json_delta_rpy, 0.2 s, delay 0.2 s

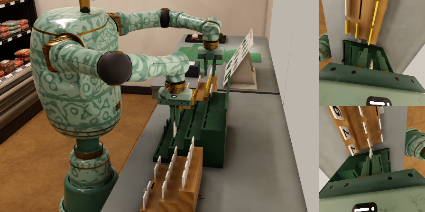R 412 -178 202, 0 0 -100, -100 0 0, 4. L 490 315 225, 0 0 -100, 100 0 0, 24. Base. Camera 610 -1361 778, -19 90 -39, 98 20 -1

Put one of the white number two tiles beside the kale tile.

{"right": {"position": {"x": 15.0, "y": 38.6, "z": 14.7}, "grip": 0.00}, "left": {"position": {"x": -3.8, "y": 28.7, "z": -9.1}}}
